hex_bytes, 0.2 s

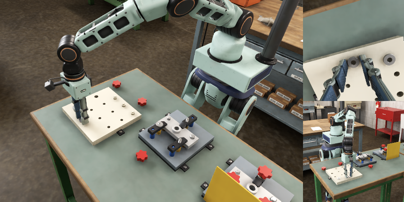R -219 639 647, 0 100 1, -67 0 75, 31. Base. Camera 1543, 4 65 76, 100 -7 0

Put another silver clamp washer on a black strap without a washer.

800800800800800800FFF800800800
